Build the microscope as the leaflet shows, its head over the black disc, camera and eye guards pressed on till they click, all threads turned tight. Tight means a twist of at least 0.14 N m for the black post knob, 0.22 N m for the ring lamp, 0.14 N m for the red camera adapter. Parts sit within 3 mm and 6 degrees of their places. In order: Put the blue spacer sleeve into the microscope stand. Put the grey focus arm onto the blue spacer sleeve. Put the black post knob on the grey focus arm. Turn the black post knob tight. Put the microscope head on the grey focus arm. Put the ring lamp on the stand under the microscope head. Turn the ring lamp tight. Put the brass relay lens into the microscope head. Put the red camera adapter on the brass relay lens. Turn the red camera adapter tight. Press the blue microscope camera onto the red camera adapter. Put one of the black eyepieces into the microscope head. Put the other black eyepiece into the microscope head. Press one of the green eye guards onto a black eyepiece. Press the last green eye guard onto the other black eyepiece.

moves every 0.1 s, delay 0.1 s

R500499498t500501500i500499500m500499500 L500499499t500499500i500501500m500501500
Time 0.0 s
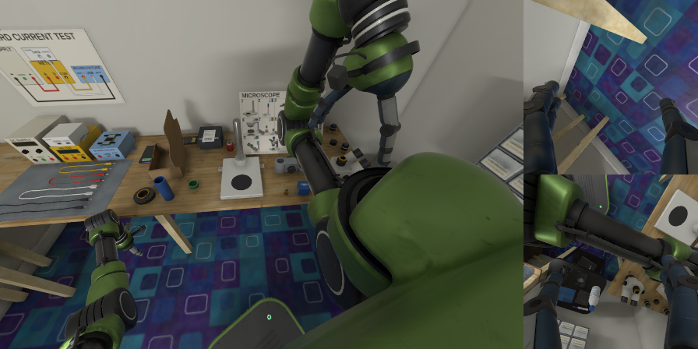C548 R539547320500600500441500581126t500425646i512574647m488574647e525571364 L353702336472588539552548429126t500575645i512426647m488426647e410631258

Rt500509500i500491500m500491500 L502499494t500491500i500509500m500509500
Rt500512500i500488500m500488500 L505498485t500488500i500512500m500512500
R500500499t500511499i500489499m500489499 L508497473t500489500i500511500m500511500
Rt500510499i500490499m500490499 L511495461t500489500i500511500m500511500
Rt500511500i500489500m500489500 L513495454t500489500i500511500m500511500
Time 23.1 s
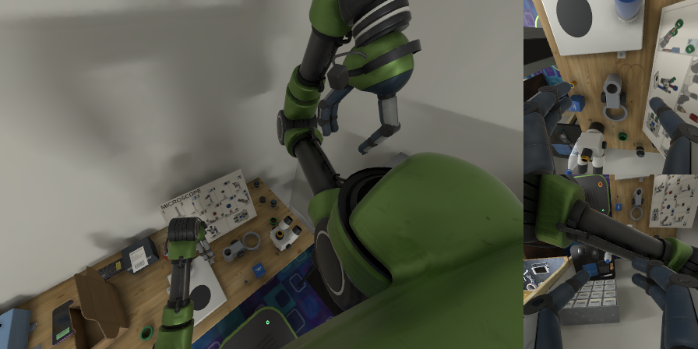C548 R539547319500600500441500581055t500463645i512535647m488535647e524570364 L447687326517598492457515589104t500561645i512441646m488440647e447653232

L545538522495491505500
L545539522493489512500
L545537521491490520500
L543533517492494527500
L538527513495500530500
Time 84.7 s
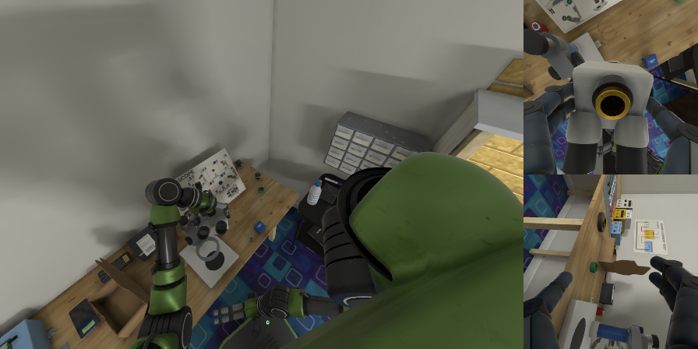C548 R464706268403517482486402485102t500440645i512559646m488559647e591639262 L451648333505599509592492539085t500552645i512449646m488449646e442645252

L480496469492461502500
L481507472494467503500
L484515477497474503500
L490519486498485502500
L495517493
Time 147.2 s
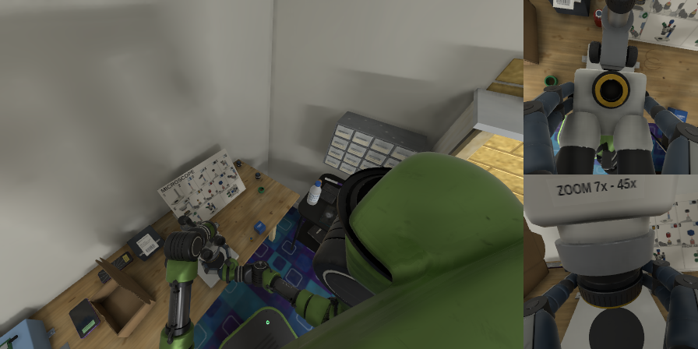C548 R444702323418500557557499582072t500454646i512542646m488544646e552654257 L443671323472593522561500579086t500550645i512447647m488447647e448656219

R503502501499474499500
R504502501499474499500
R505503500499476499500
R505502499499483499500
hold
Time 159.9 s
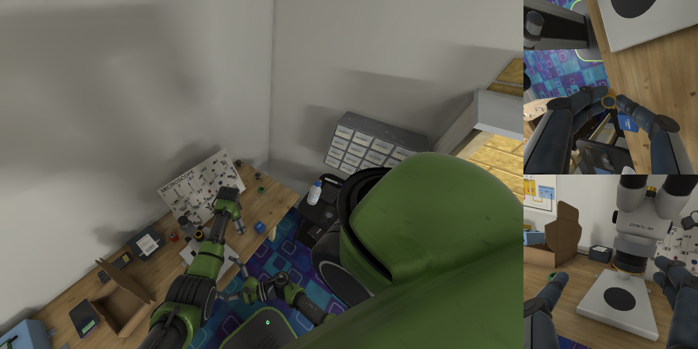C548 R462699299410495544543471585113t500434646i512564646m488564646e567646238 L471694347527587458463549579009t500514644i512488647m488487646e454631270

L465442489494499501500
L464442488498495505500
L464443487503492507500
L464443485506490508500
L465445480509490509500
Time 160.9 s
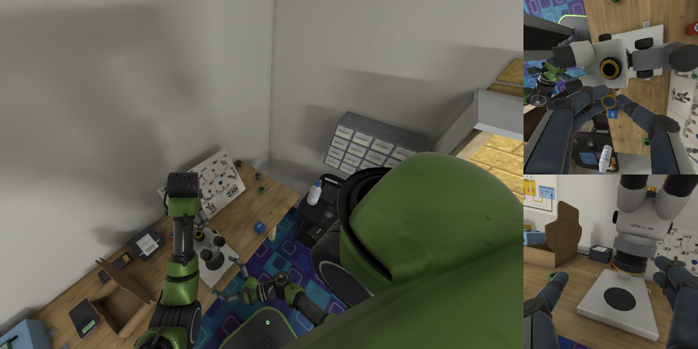C548 R462699299410494544543471585113t500434646i512564646m488564646e567646238 L441650330508599490440512579009t500514644i512488647m488487646e448645252

L491506482512500511500
L495514492
L499512498501500502500t500492497i500509496m500507497
hold
hold
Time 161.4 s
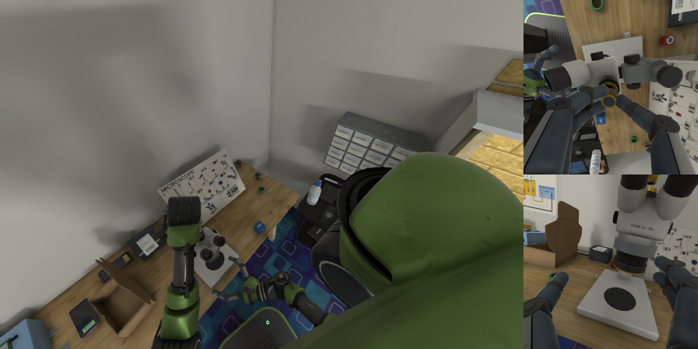C548 R462699299410495544543471585113t500434646i512564646m488564646e567646239 L439653326498600501440498580010t500514644i512488647m488487646e449650242

Lt500491497
L500500498
hold
L500502499498500500500
L501504499496500500500
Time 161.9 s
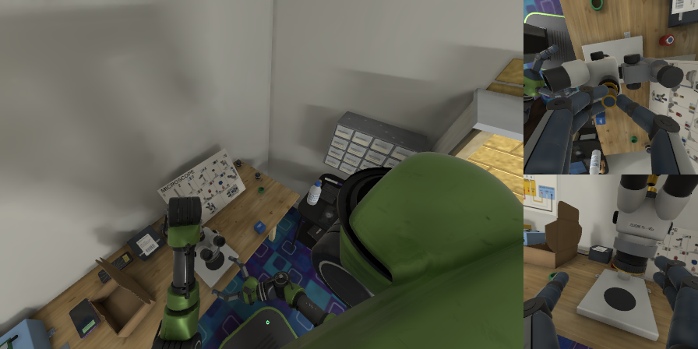C548 R462699299410494544544471585113t500434646i512564646m488564646e567646239 L439654326498600501440498580010t500515645i512488646m488487646e449650242

L501505499496500501500
L501504499
L501504499
L500504498
L500505498
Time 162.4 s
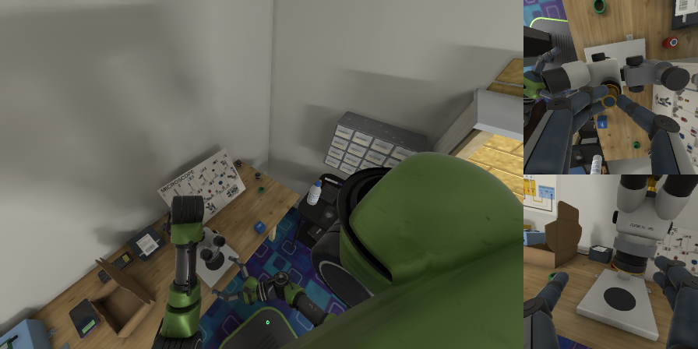C548 R462699299410495544544471585113t500434646i512564646m488564646e567646239 L439656326497600497440501580010t500515645i512488646m488487646e449649243

L500505499
L500504499
hold
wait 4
L500502499
L499504499
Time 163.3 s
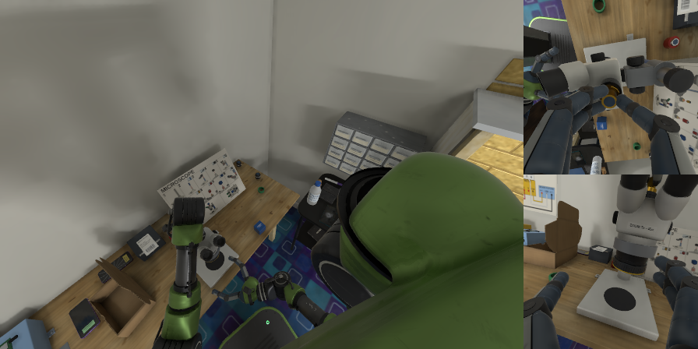C548 R462699299410495544544471585113t500434646i512564646m488564646e567646239 L439658326497600497440501580010t500515645i512488646m488487646e449650242

hold
hold
L500501499t500489496i500510496m500508497
Lt500487495i500511496m500509497
Lt500486494i500512495m500510496
Lt500490496i500509497m500508498
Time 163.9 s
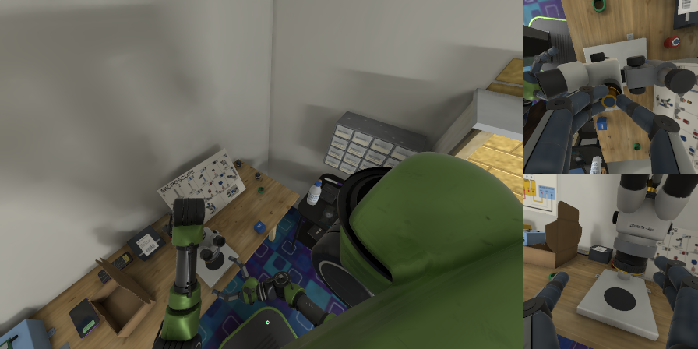C548 R462699299410494544544471585113t500434646i512564646m488564646e567646239 L439658326497600497440501580009t500514645i512489646m488487646e449650241

L500502499t500497499i500503499m500503499
Lt500501500i500499500m500499500
Lt500502500i500498500m500498500
Lt500503500i500496500m500496500
Lt500504500i500495501m500495501
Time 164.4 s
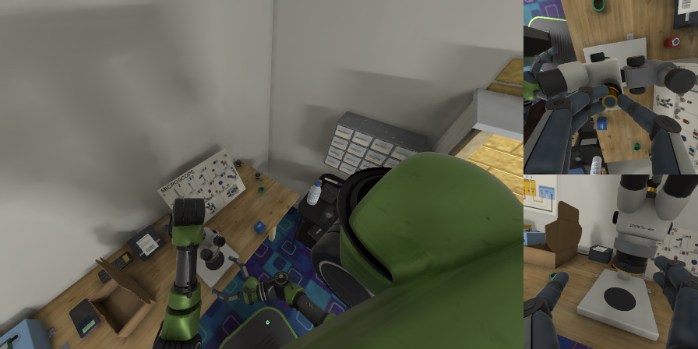C548 R462699299410494544544471585113t500434646i512564646m488564646e567646239 L439659326497600497440501580013t500517645i512488646m488487645e449650242

L500500498t500513500i500482501m500484501
L500491498t500520500i500471500m500473501
L498481499500499499500t500516500i500471499m500473500
L487474500498497496500i500488499m500488500
L472478501495494493500i500499500m500499500
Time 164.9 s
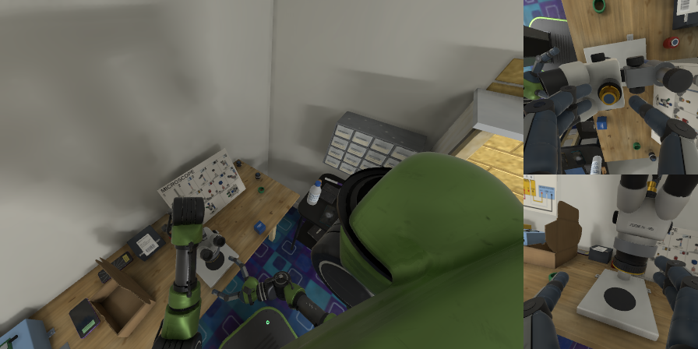C548 R462699299410494544544471585113t500434646i512564646m488564646e567646239 L438655326498600497439501579059t500536645i512460646m488461646e448649245

L456495503494492491500i500504501
L446512505494491491500
L445528508496493494500
L448536510498494498500
L454542513500497502500
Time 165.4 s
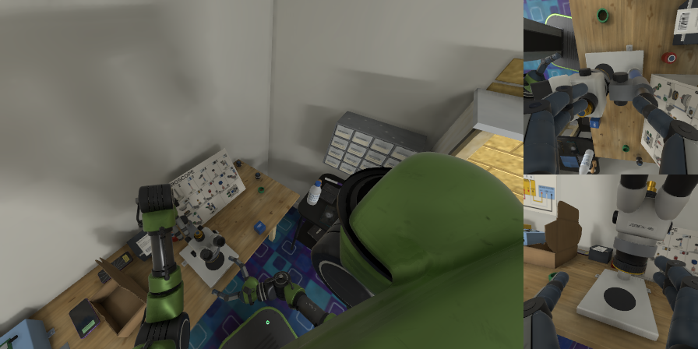C548 R463699299410495544543471585113t500434646i512564646m488564646e567646238 L418657328510599489432515571058t500538645i512463647m488462646e438645250

L458545516502498505500
L462548518503500506500
L465551519504500506500
L467553519505500503500
L470554520507498501500
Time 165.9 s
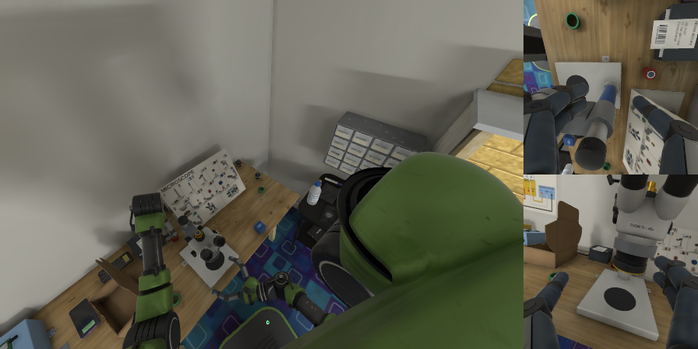C548 R462699299410495544544471585113t500434646i512564646m488564646e567646239 L400679336505599491429510570058t500538645i512463647m488462646e434645250

L471554520509496498500
L472554520511495496500
L472553520513493495500
L474549518514492495500
L481539514513494496500
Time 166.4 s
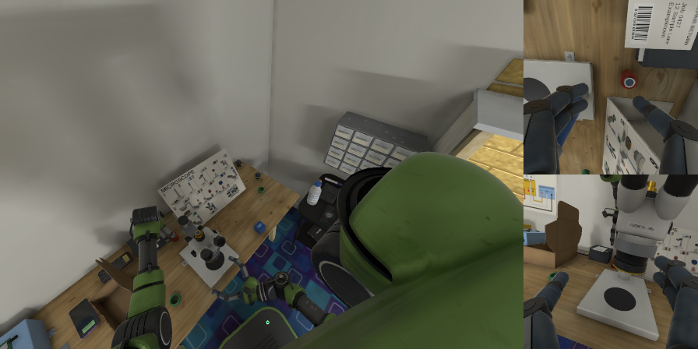C548 R463699299410495544543471585113t500434646i512564646m488564646e567645238 L387703346511599505424505565058t500538645i512463647m488462646e427642252

L487526509510496498500
L494513505
L498505502503499500500
hold
hold
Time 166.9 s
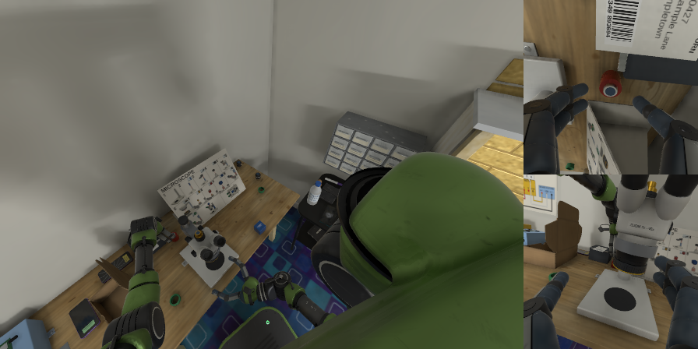C548 R463699299410495544543471585113t500434646i512564646m488564646e567645239 L382713349513598516421501562058t500538645i512463647m488462646e425641253

L501499499
hold
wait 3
L502508501501500501500
L503517502
L504526504
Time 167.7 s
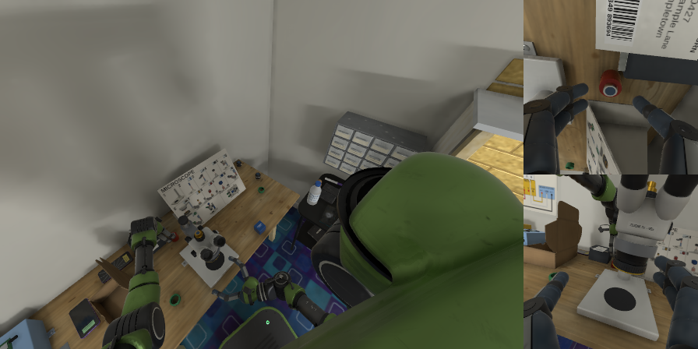C548 R463699299410495544543471585113t500434646i512564646m488564646e567646239 L382714350513598517421500562058t500538645i512463647m488462646e425641254

L504528505
L504525504
L503519502
L502511501
L501504500
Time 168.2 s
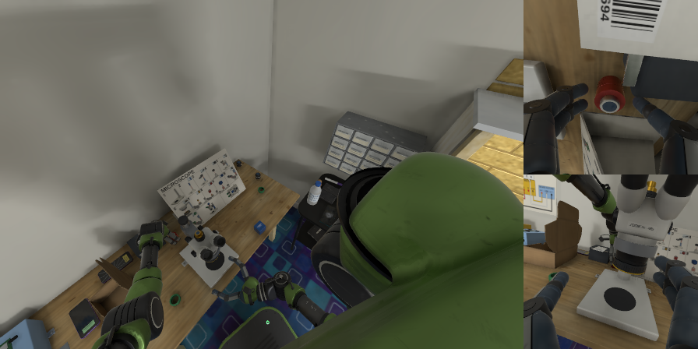C548 R463699299410495544544471585113t500434646i512564646m488564646e567645238 L384725352513598517421500562058t500538645i512463647m488462646e424637259

hold
hold
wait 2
Lt500495500i500505500m500505500
hold
Lt500495500i500505500m500505500
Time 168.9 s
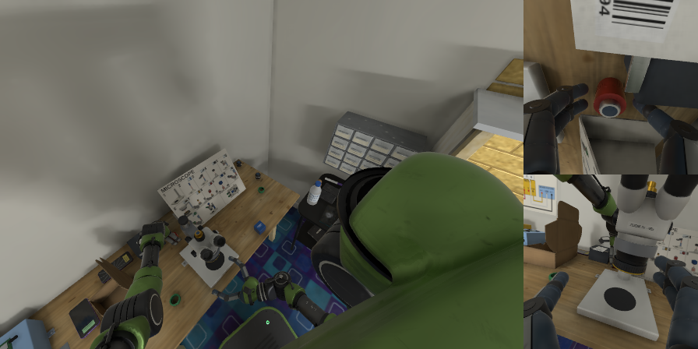C548 R463699299410495544543471585113t500434646i512564646m488564646e567645238 L384726352513598517421499562054t500536645i512465647m488464646e424636259

Lt500495500i500505500m500505500
Lt500496500i500505500m500504500
Lt500496500i500505500m500505500
Lt500496500i500505500m500504500
Lt500496500i500505500m500505500
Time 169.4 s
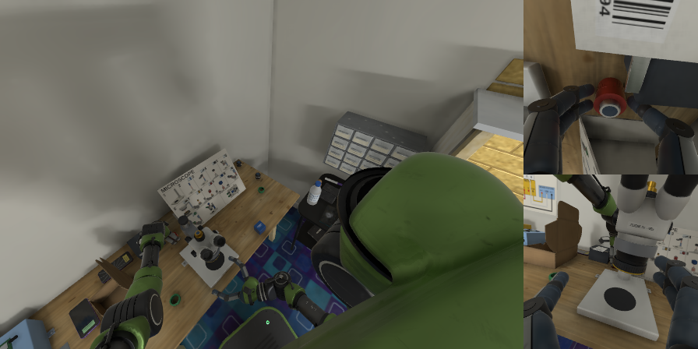C548 R463699299410495544543471585113t500434646i512564646m488564646e567645238 L384726352513598517421499562040t500529645i512472647m488471646e424636259

Lt500496500i500505500m500504500
Lt500501500i500505500m500504500
Lt500501500i500500499m500504500
Lt500495499i500503499m500502500
Lt500485496i500509497m500507498
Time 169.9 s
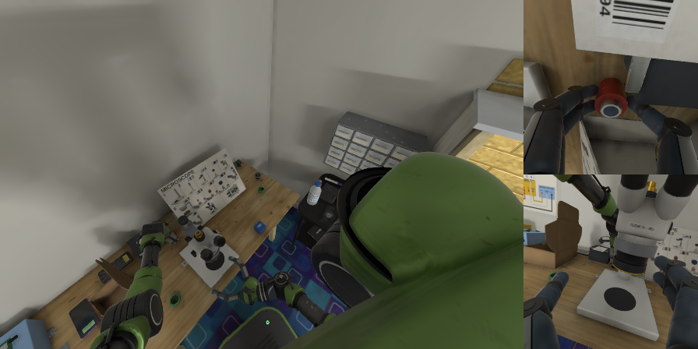C548 R463699299410495544543471585113t500434646i512564646m488564646e567645238 L384726352513598517421499562035t500528645i512476646m488476647e424636259

Lt500479493i500514496m500512496
R500493502497502501500 L500494499t500485495i500512497m500510497
R500480507492505502500 L500484499i500513497m500511497
R499465513486510503500 L502470500
R499452518479514504500 L505457501499499501500
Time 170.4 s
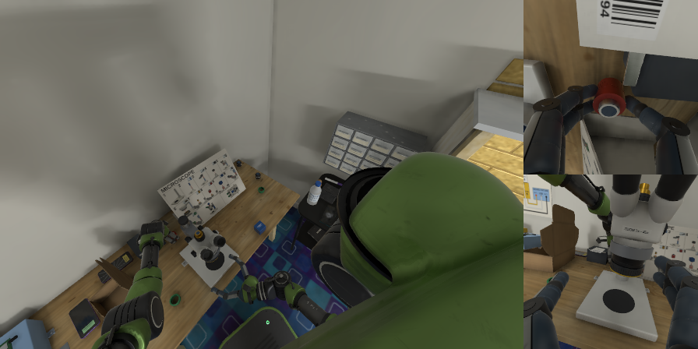C548 R462693301413497549549479585113t500434646i512564646m488564646e571644237 L384721352513598517421499562032t500524645i512476647m488476646e425638257

R495454521478514504500 L508447502499497501500t500485496i500514496m500512497
R487469522484510503500 L512440503498495502500t500483495i500516495m500514496
R479486522491505502500 L514436504499494502500t500481493i500517494m500515495
R474496523497502501500 L514434504500493502500t500480493i500518494m500516495
R474500520 L515434503501492501500
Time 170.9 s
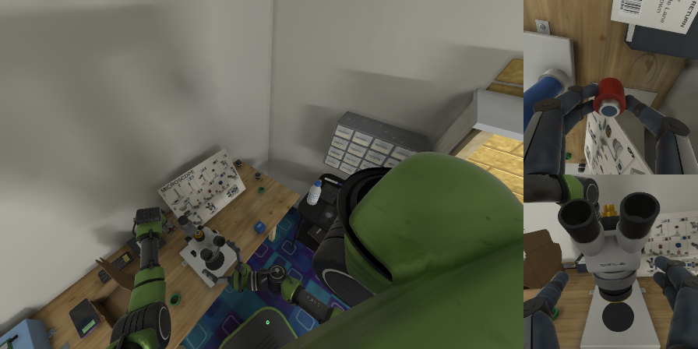C548 R456681312420506560560500580113t500434646i512564646m488564646e573645242 L388695354508598517417497556031t500524645i512476646m488476646e429642254

R478501516 L516434501502491501500
R485500510 L519434498503492500500
R493500505 L521435494504492500500
L527438488504493499500
L532443482502493499500
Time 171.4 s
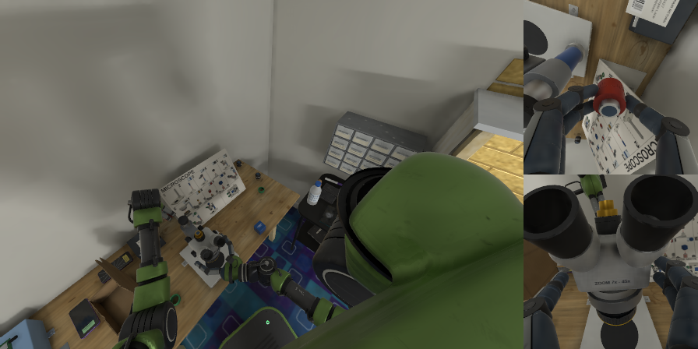C548 R450681317420506560560500580113t500434646i512564646m488564646e568648246 L397666352505597523411494545031t500524645i512476646m488476646e434643254

L538451476501494499500
L544460470499495498500
L549470466498496498500
L552476464
L554483463497499499500
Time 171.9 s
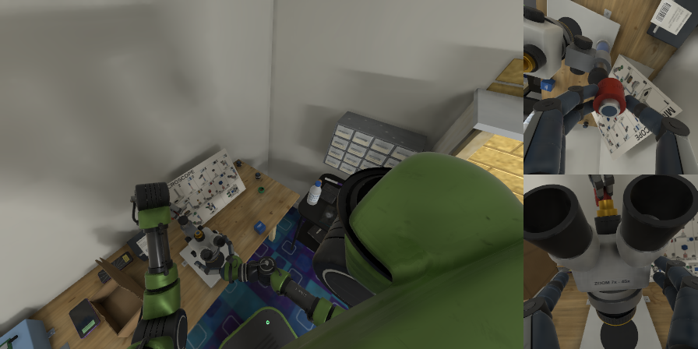C548 R450681317420506560560500580113t500434646i512564646m488564646e568648247 L417649339505597524407496538031t500524645i512476646m488476646e441646250

L556487463497500499500
L552495466
L544504473
L530513482
L516519491499501500500
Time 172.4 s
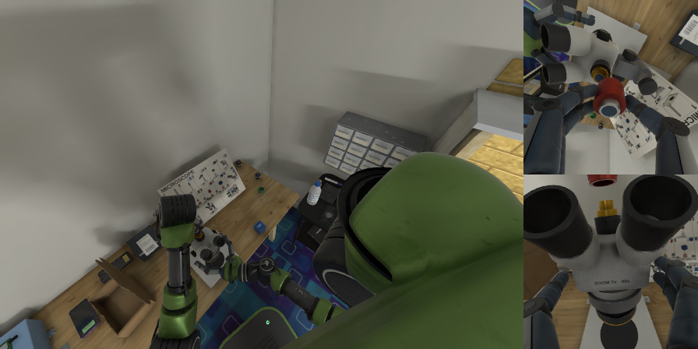C548 R449681317420506560560500580113t500434646i512564646m488564646e567648247 L437648326505597522407497537031t500524645i512476646m488476646e449650242

R499500499 L506517496
hold
L500503499
hold
hold
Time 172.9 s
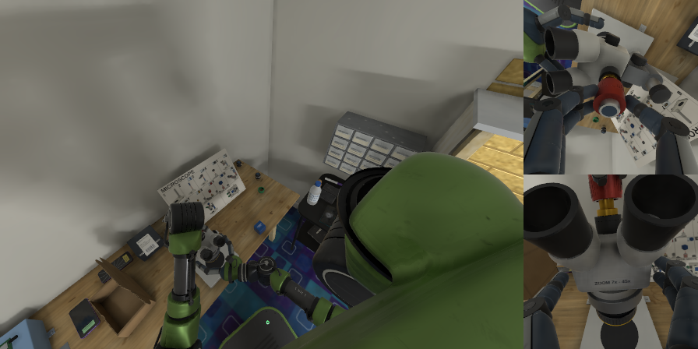C548 R449681317420506560560500580113t500434646i512564646m488564646e567648247 L439652326506598521408497538031t500524645i512476646m488476646e449651239

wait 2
R500499500t500504500i500495500m500495500 L500501498499500499500
R500499501 L500502498
Rt500504500i500494500m500494500 L500503498499500499500
Rt500504499i500494500m500494500 L500504498
Rt500504499i500494500m500494500 L500505498
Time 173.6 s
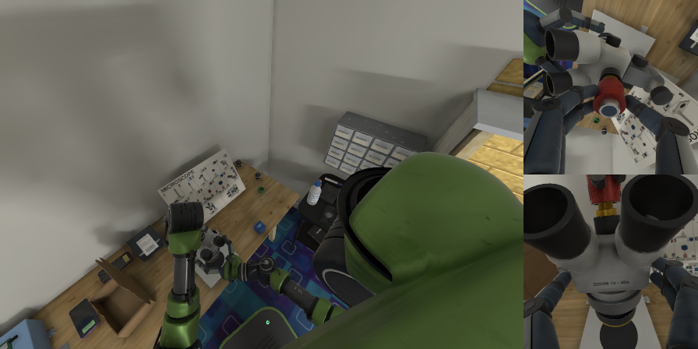C548 R449681318420506560560500580103t500439646i512558646m488559646e567648247 L439653325507598520408499538031t500524645i512476646m488476646e449651239

Rt500505500i500494500m500494500 L500505498
Rt500506500i500494500m500494500 L500505499
Rt500506500i500494500m500494500 L500505499500501500500
Rt500506500i500499500m500499500 L500504499500507500500
Ri500496501m500496501 L500502499500515500500
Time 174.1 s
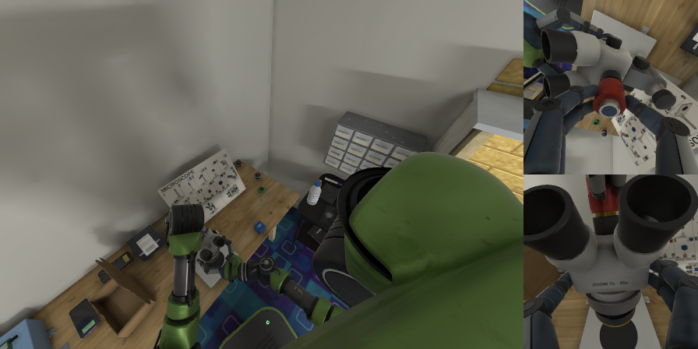C548 R449681318420506560560500580089t500446645i512552646m488552646e567648247 L439656325507598519408499539031t500524645i512476646m488476646e449652237

Rt500513501i500488501m500488501 L500501499500520500500
Rt500522500i500481500m500481500 L500500499500522500500
Rt500524499i500479499m500479499 L500500499500523500500
Rt500524498i500479499m500479499 L500501499500522500500
L500500499500515500500
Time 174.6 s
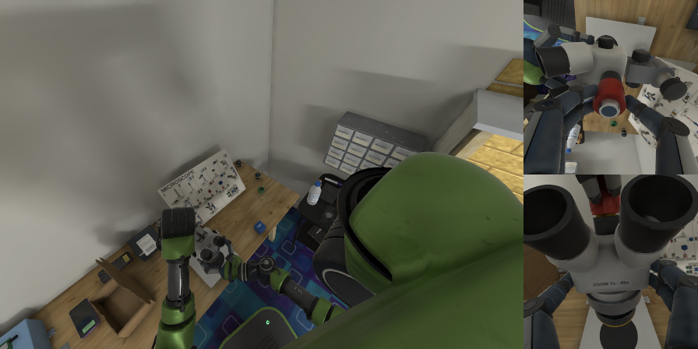C548 R449681318421506560560500580086t500448645i512551647m488551647e567648247 L439656325512598516424499565031t500524645i512476646m488476646e447652235

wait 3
L500501499t500485495i500513496m500513496
Lt500495499i500505499m500504499
Lt500501500i500499500m500499500
Lt500502500i500498500m500498500
Lt500503500i500497500m500497500
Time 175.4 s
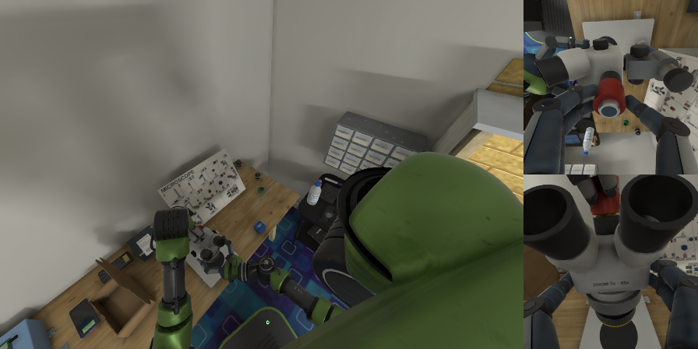C548 R449681318421506560561500580086t500448645i512551646m488551646e567648247 L439656326514598515431499572034t500526645i512475647m488475646e446652235

Lt500504500i500496500m500496500
Lt500507500i500493500m500493500
hold
Lm500497500
Lt500501501i500499500m500499500
